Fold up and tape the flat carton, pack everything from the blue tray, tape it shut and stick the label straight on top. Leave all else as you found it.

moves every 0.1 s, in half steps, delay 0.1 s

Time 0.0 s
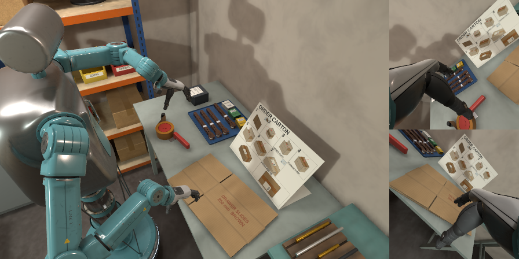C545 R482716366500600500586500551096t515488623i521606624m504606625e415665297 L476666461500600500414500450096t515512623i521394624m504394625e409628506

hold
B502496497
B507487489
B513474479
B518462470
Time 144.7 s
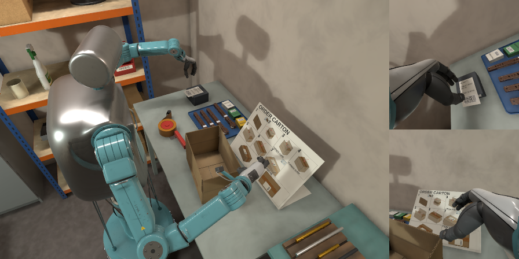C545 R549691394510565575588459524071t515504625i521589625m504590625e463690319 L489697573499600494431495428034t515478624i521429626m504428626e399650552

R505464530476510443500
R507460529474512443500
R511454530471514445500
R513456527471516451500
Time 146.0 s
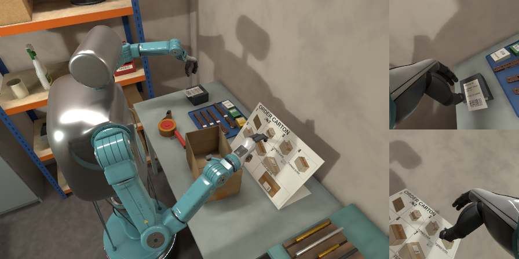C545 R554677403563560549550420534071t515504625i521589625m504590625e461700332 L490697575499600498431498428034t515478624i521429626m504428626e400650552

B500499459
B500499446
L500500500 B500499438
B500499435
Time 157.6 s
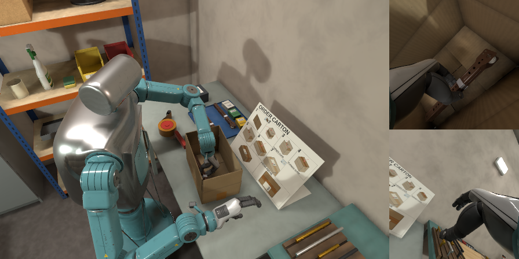C545 R540697350576561524559421514071t515504625i521589625m504590625e429717310 L505748424449584485419447477022t515473624i516436626m504436625e489682495

Lt500501500i500497500m500497500
Lt500502500i500498500
Lt500501500m500498500
L500478500
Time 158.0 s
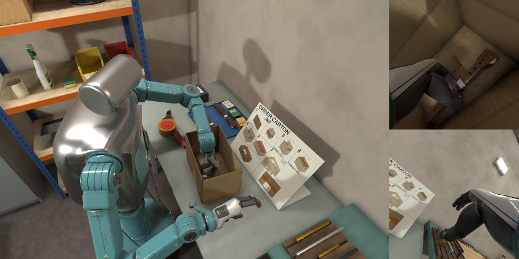C545 R540697350576561524559421514071t515504625i521589625m504590625e429717310 L505748424448584486419446477027t514476624i516434625m503433625e489682495

L500436500
L500404500i501500500e514448508
L500394500t500499500i503500500
L500392500m501500500
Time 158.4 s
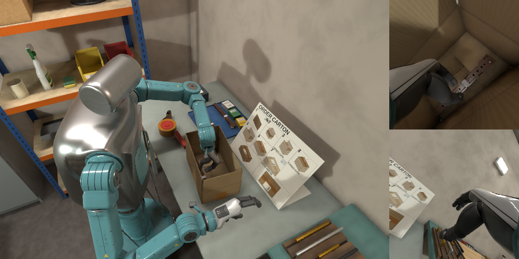C545 R540697350576561524559420514071t515504625i521589625m504590625e429717310 L505736424449585485418447477028t514476624i516433625m503432625e490676496

L500394500i503499500
L500394500
L500394500i502500500
L504404500495500504500t500503500i501496500m500497500e503448501
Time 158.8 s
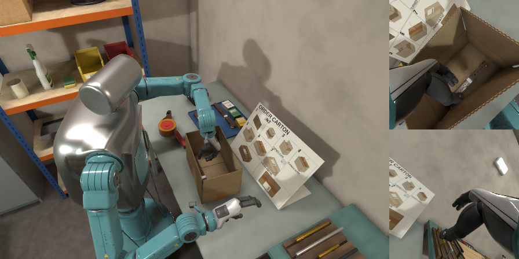C545 R540697350576561524559420514071t515504625i521589625m504590625e429717310 L505714424449585485418447477027t515475624i520432625m504432625e492665496

L510422505486502508500
L520438514471506509500m500497500
L532452522455510511500i500499500
L541464534443510509500
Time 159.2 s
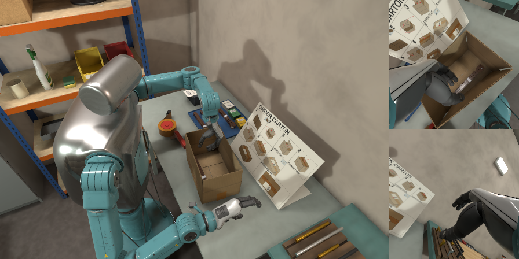C545 R540697350576561524559420514071t515504625i521589625m504590625e429717310 L507696424445581478420442485033t514477624i521429625m504429625e491658500

L544470543437510503500
L543478552438508494500
L539490562439508487500
L532502573442504477500
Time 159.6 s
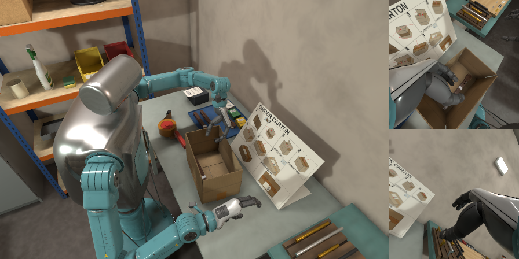C545 R540697350576561524559421514071t515504625i521589625m504590625e429717310 L515689432441564450421441517034t514478624i521429625m504429625e483668516

L524512585446498469500
L513518598455492461500
L503524610468486454500e380524584
L493530616486480456500
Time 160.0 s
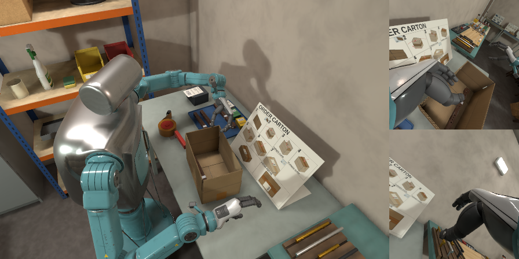C545 R540697350576561524559420514071t515504625i521589625m504590625e429717310 L521690449454552428411470534034t514478624i521429625m504429625e465680533

L487534618507474461500
L483540613523472470500
L479542608536472478500
L478546605546474487500
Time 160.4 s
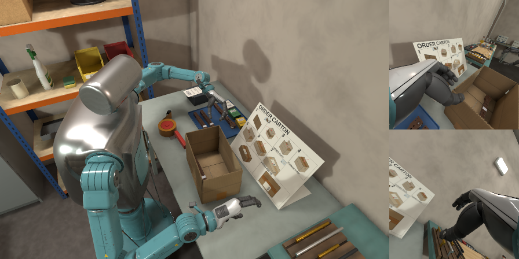C545 R540697350576561524559420514071t515504625i521589625m504590625e429717310 L520697473484563424402497518034t514478624i521429625m504429625e440675547

L476550601552474495500
L483554596555474503500
L494558590556474507500
L503560582555472509500
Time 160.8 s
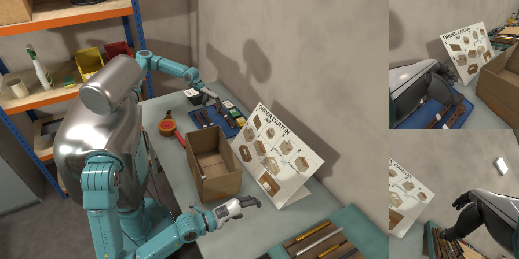C545 R540697350576561524559420514071t515504625i521589625m504590625e429717310 L516709495500586449400499498034t515478624i521429625m504429625e427662552

L508562576552466512500
L508560567548458514500
L508556561545454511500
L506540545534462506500
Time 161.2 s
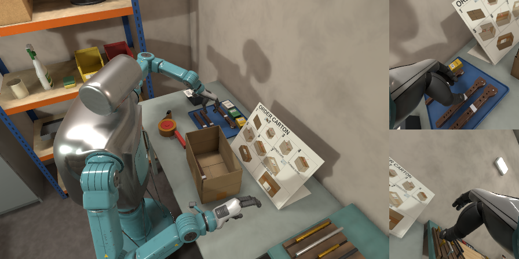C545 R540697350576561524559421514071t515504625i521589625m504590625e429717310 L517722513500599484404496474034t515478624i521429625m504429625e430666551

L503520520519480504500
hold
hold
hold
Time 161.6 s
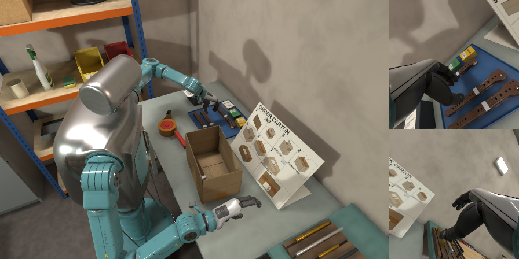C545 R540697350576561524559421514071t515504625i521589625m504590625e429717310 L518727520499600500410499457034t515478624i521429625m504429625e434672549

hold
L499538498498498501500
L499574498
L497586499
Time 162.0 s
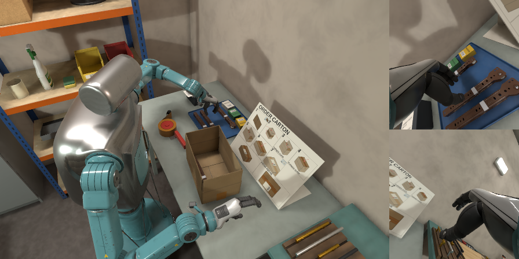C545 R540697350576561524559420514071t515504625i521589625m504590625e429717310 L518732519498600499410498456034t515478624i521429625m504429625e435673549

L500574500
L500562500
L499552498
L499530498
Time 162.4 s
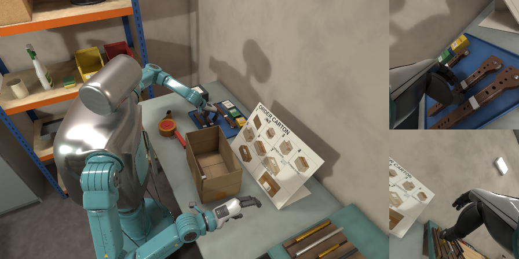C545 R540697350576561524559421514071t515504625i521589625m504590625e429717310 L518747519498600499410498456034t515478624i521429625m504429625e435680547

L498512501
hold
Lt500499501i500502500m500503500
Lt500497501i500504500m500505500
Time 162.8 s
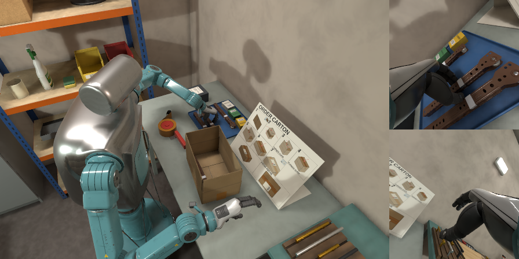C545 R540697350576561524559421514071t515504625i521589625m504590625e429717310 L518750519498600499410498456032t515476624i521429625m504429625e436682546

Lt500496500i500504500m500505500
Lt500495500i500505500m500505500
Lt500495500i500505500m500506500
Lt500501500i500505500m500501500
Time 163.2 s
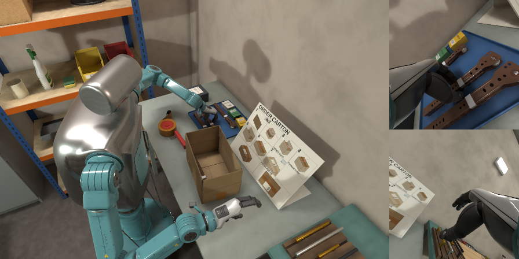C545 R540697350576561524559421514071t515504625i521589625m504590625e429717310 L518750519498600499410498456024t515472625i521433625m504433626e435682546

Lt501493498i500504499m500503499
Lt502477492i499513495m500508496
Lt504464484i499521491m500513494
Lt505462482i499523490m500514494
Li499524490
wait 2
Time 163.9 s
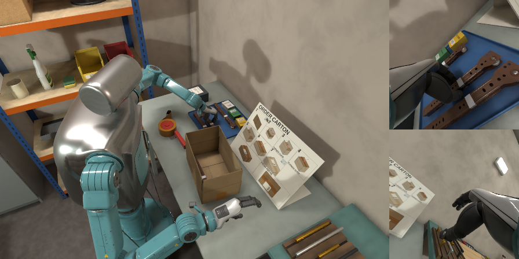C545 R540697350576561524559421514071t515504625i521589625m504590625e429717310 L518750519498600499410498456019t515470624i519436625m503435625e435682546

hold
hold
L502460499e501476508
L504418499498500501500
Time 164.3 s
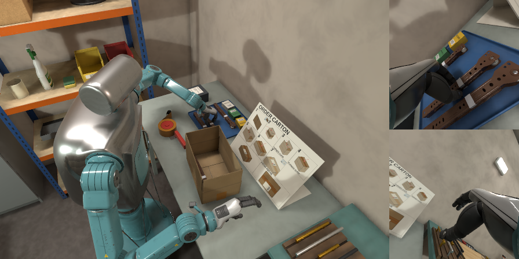C545 R540697350576561524559421514071t515504625i521589625m504590625e429717310 L518750519498600499410498457019t514470624i516436624m503435625e435682547

L508394486485502499500t503464483
L515390471471504496500
L519392461462506495500t499464483i505525490
L522396451458506497500
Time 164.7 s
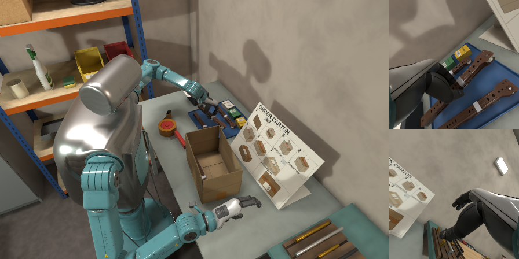C545 R540697350576561524559420514071t515504625i521589625m504590625e429718310 L519731516499599489409495458018t518469624i515435624m503437625e434673549

L520402441457506499500
L517408432458508503500i493521492m501515494
L510418419464512507500t510464484i491517493m501518493
L505426411471516509500
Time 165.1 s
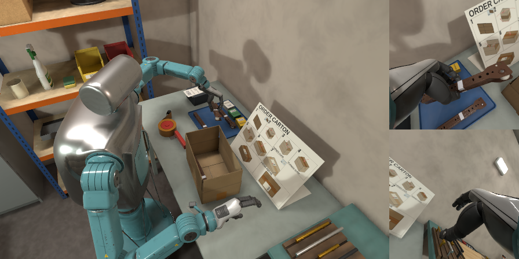C545 R540697350576561524559421514071t515504625i521589625m504590625e429718310 L523710503499592460407484466018t506469623i527440624m504432626e437670549

L498432405478518509500t515465484i497521491m501518492
L492438400483518511500e566510471
L489444397488518513500
L487448394495516515500i501524490m501514494
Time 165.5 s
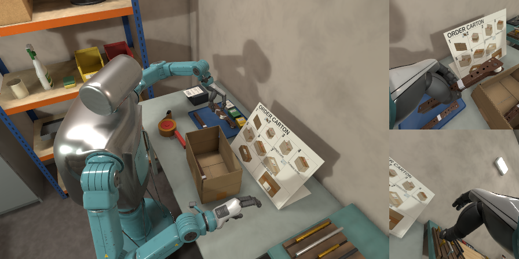C545 R540697350576561524559421514071t515504625i521589625m504590625e429717310 L523695483487583446406472481019t512469624i519436625m503435625e449674544

L487452392501514515500
L486454390507514512500
L485462386514512508500
L483474382520510507500
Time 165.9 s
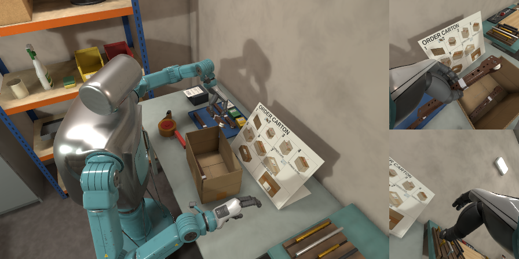C545 R541697350576561524559421514071t515504625i521589625m504590625e429717310 L519685460472581448408463491019t516470624i525436625m504436625e468674532

L482496380531506508500e587450396
L481520383542502510500e577424387
L481540398552498506500e561412385
L482556419550496502500e543418387
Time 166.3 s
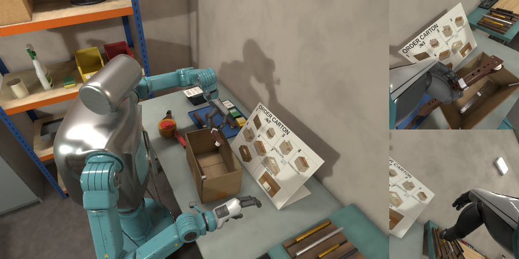C545 R541697350576561524559421514071t515504625i521589625m504590625e429717310 L515685436465588468410459487019t515470624i525436625m504435625e487663510

L491576454532496499500e521460432
L499592485513498499500e507514478
L501602502e500548506
L499602503497500499500e497556510
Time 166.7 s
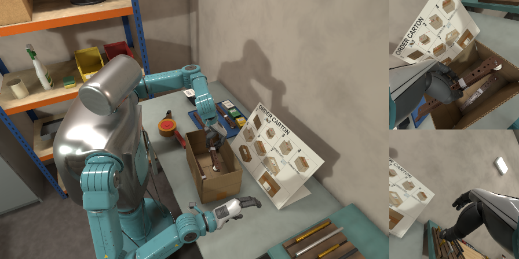C545 R540697349576561524559421514071t515504625i521589625m504590625e429717310 L513700425464593491411463475019t515470624i525436625m504435625e492655495

L498602501e496554506
L500600500
L501602502
L500600500t506463482i495524489
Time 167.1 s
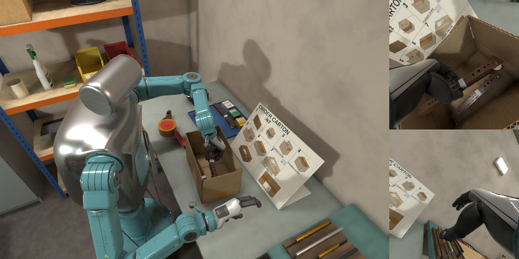C545 R540697350576561524559420514071t515504625i521589625m504590625e429717310 L513722426464593490411463475019t515470624i525437625m504435625e492666496

L498592501
L498578501
L500562500
L500546500t508462482i491524489
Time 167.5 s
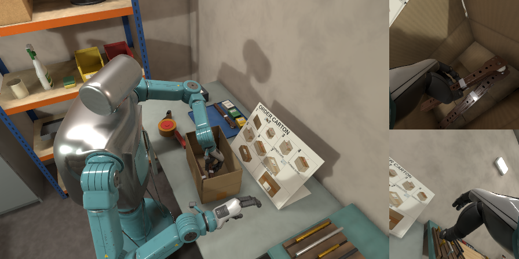C545 R540697350576561524559421514071t515504625i521589625m504590625e429717310 L513742426464593490411463475019t515470624i529438625m504435625e490677495

L500524500
hold
Li496522491
Lt509460481i497523490m501515494
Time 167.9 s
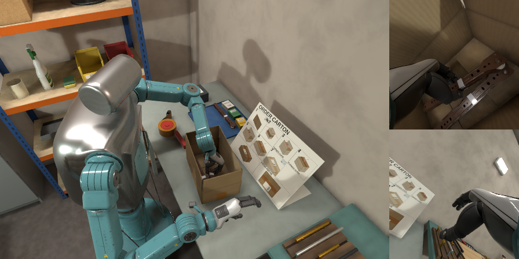C545 R540697350576561524559420514071t515504625i521589625m504590625e429717310 L513747426465593489410463476018t515470624i522438624m504435625e489680495

Lt505464482
hold
Lt500466483i504523491m501509496
L500500500t499473488i504519493m501507497
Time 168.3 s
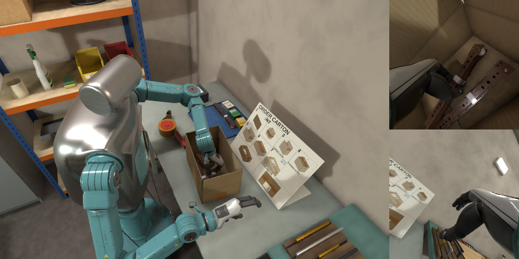C545 R540697350576561524559421514071t515504625i521589625m504590625e429717310 L513748426465593489410463475012t521466623i515438624m504440624e489681495

Lt500491497i502506498m500503499
Lt500501500i499500500m500499500
Lt500501500i499499500
Lt500501500i499499500m500499500
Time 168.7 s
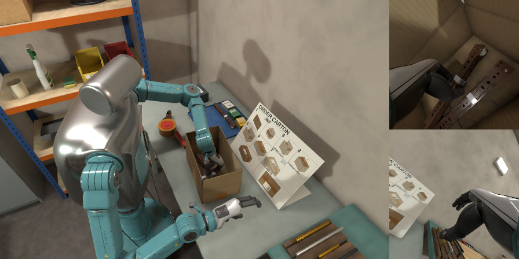C545 R540697350576561524559421514071t515504625i521589625m504590625e429717310 L513748426465593489410463475016t522468624i516436625m504439624e489681495

Lt500502500i499498500m500498500
L500500500t500503500m500497500
Li499500500
L500494500i500502500
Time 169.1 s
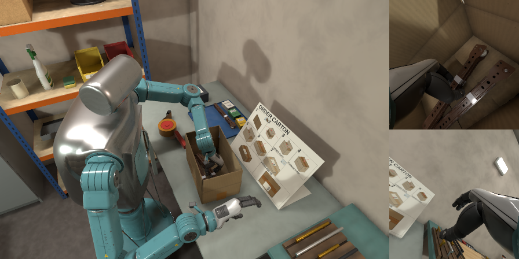C545 R540697350576561524559421514071t515504625i521589625m504590625e429717310 L513748426465593489410463475020t521471624i515434625m503436624e489681495

L500458500t498502500i501501500m501499500
L500416500t496502501i502500500m501498501
L500394500t495502501i504500500
L500394500t496501500i503499500
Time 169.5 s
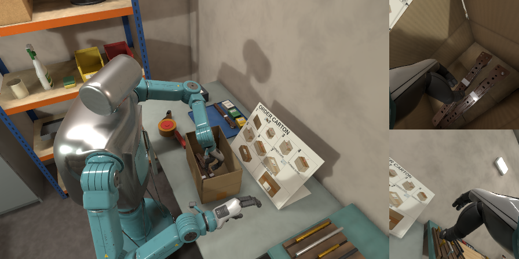C545 R540697350576561524559420514071t515504625i521589625m504590625e429717310 L513736426465593489410463475024t519473624i517434625m504434625e490677496

L500394500m500498500e511442500
L500394500501500502500i502499500e509438496
L500392500
L500396500499500503500t499504500i501496500m500497500
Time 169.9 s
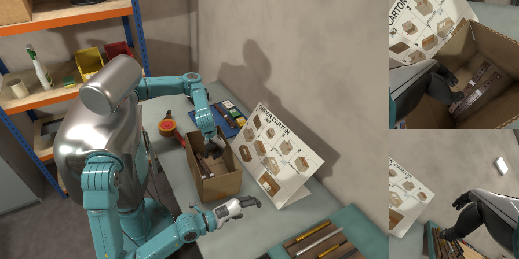C545 R540697350576561524559420514071t515504625i521589625m504590625e429717310 L513714426465593489410463475026t516474624i520433625m504432625e492665497

L502414506491502505500i501496500m500496500
L505436513478502510500
L510454526461504515500
L513468536447508518500
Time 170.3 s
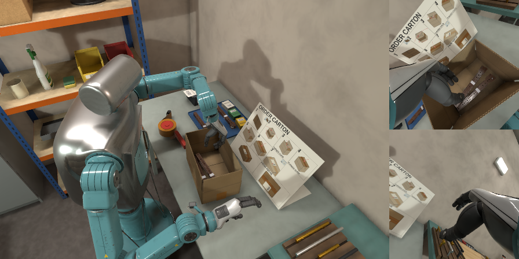C545 R540697350576561524559420514071t515504625i521589625m504590625e429717310 L513697427460589480412456480033t515477624i521429625m504429625e491658500

L513478546439508515500
L511484551437508509500
L506492560437508503500
L502502568437506496500
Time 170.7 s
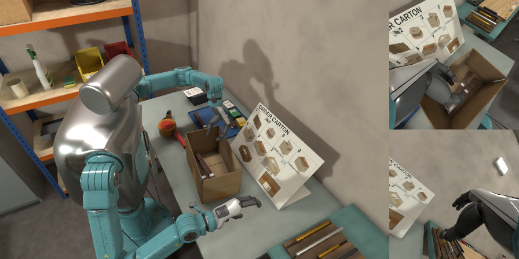C545 R540697350576561524559420514071t515504625i521589625m504590625e429717310 L515692436451570448416446508034t515477624i521429625m504428625e481668519

L491510583437502487500e386550595
L480514600441496480500e366534593
L468518613456488474500e352506588
L462522619475482473500e351470576
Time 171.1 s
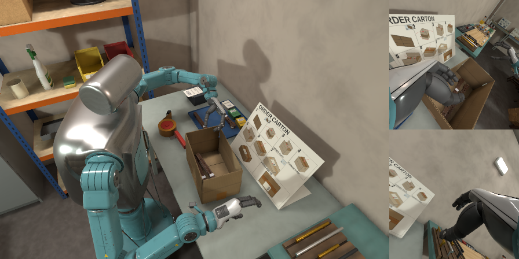C545 R540697350576561524559420514071t515504625i521589625m504590625e429717310 L513693453458547422411465528034t515477624i521429625m504428625e458678538

L456522620500474477500
L455522618517470483500
L454520616533470492500
L456520611545470500500
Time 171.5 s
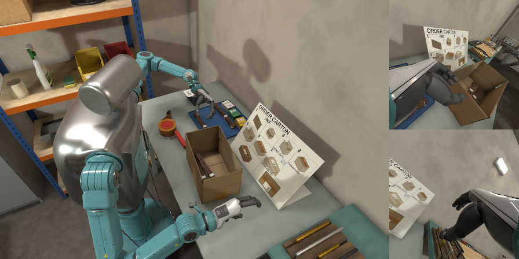C545 R540697350576561524559420514071t515504625i521589625m504590625e429717310 L505697478481554418403479509034t515477624i521429625m504428625e428664551

L467522598555476505500
L479528585559484510500
L499542575562486511500
L513556568563486508500
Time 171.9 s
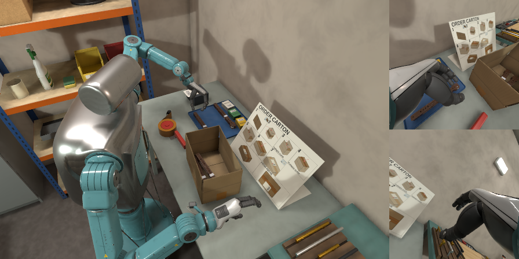C545 R540697350576561524559420514071t515504625i521589625m504590625e429717310 L499704499490581443404477485034t515477624i521429625m504428625e415642551

L522570558562486504500
L527580548560484501500
L531582535555480494500
L532572522548478486500e541648489
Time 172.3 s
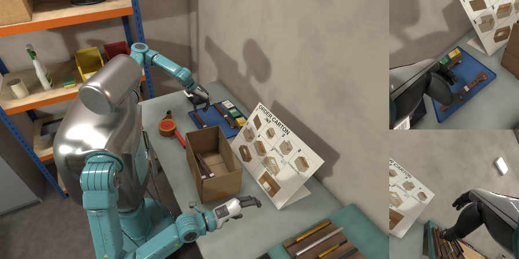C545 R540697350576561524559421514071t515504625i521589625m504590625e429717310 L503720512491598481407485466034t515477624i521429625m504428625e423652552

L520542507532484488500
L508514499
hold
hold
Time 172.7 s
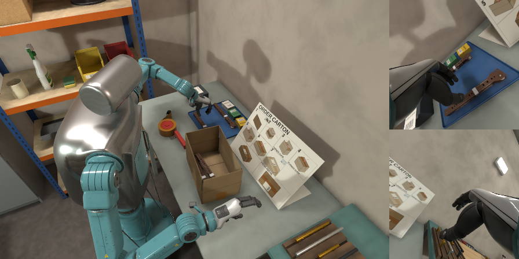C545 R540697350576561524559420514071t515504625i521589625m504590625e429718310 L507727514498600499410498456034t515477624i521429625m504428625e428672550

hold
hold
L500540500500502500500
L500576500
L500584500500502500500
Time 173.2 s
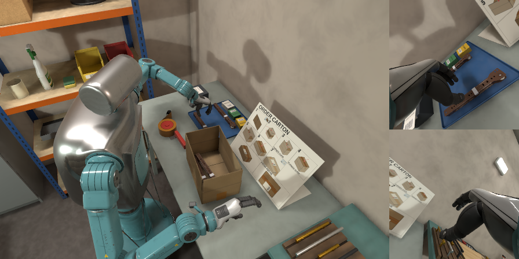C545 R540697350576561524559420514071t515504625i521589625m504590625e429717310 L507730514498600499410498457034t515477624i521429625m504428625e428674550

L502572499
L500562500
L500552500
L500532500
